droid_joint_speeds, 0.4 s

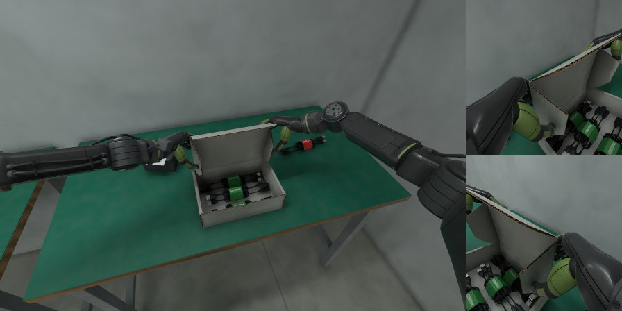R joints 72 37 -77 59 130 -48 -33, 625 -134 172, -13 54 -83, 78 57 25, 56, tips 15 11 124, 21 82 125, 4 83 125, -13 83 122, -27 85 109. L joints 90 45 -112 98 38 -14 90, 574 79 173, 9 -56 -83, -95 20 -24, 48, tips 14 -17 124, 21 -79 125, 4 -80 125, -13 -82 122, -27 -84 109. Torso joints 462. Base. Head -3 44. Camera 108 -4 634, 71 -4 -70, -5 -100 0

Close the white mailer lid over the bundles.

[-0.25, 0.28, 0.05, 0.53, -0.14, 0.43, -0.15, 0.43, 0.000, 0.000, 0.000, 0.000, 0.000, 0.000, 0.000, 0.000, 0.000, 0.000, 0.000, 0.000, 0.000, 0.000, 0.000, -0.54, 0.10, 0.47, 0.29, -0.76, -0.42, 0.11, 0.39, 0.001, 0.024, 0.001, 0.001, -0.011, 0.000, 0.000, -0.005, 0.000, 0.000, 0.000, 0.000, 0.000, 0.000, 0.000, 0.000, 0.000, 0.000, 0.000, 0.00, 0.00]
